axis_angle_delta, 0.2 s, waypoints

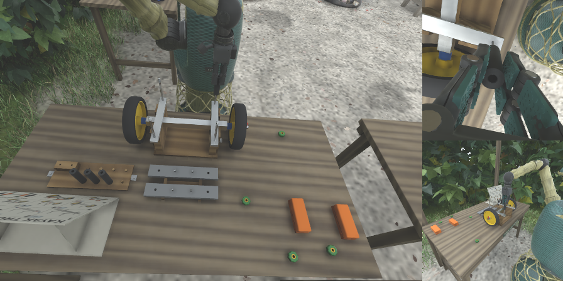R 509 -9 279, 1 0 -100, -99 11 -1, 18. Base. Camera 1142 -130 768, -57 11 -82, 9 99 8

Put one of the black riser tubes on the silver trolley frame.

position: 0.1 0.0 -2.7; rotation: 0.94 0.30 -0.19 0.1; gripper: 0.9
base: 0.0 0.0 0.0
